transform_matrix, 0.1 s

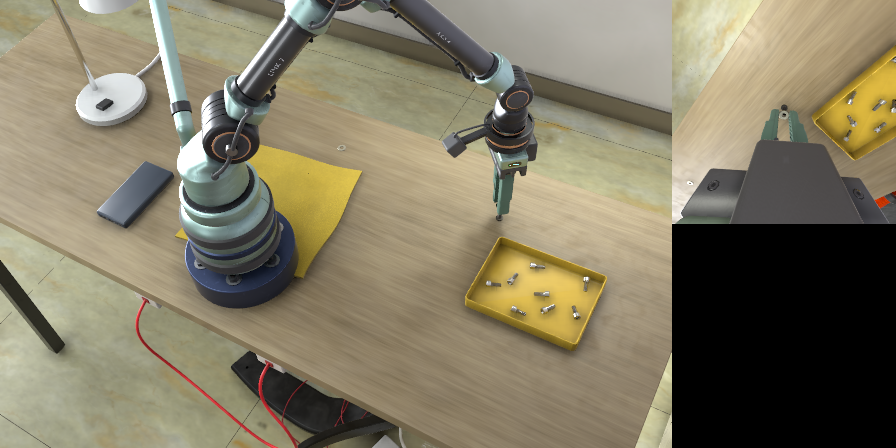R 415 -45 45, -1 0 -100, -11 -99 0, 15. Camera 76 -762 980, 7 63 -78, 97 -24 -11
matrix: 0.994 -0.108 -0.006 0.415 -0.108 -0.994 0.001 -0.045 -0.006 0.000 -1.000 0.045; gripper: 0.015

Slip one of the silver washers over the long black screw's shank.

matrix: 0.994 -0.108 -0.006 0.415 -0.108 -0.994 0.000 -0.045 -0.006 0.001 -1.000 0.042; gripper: 0.010
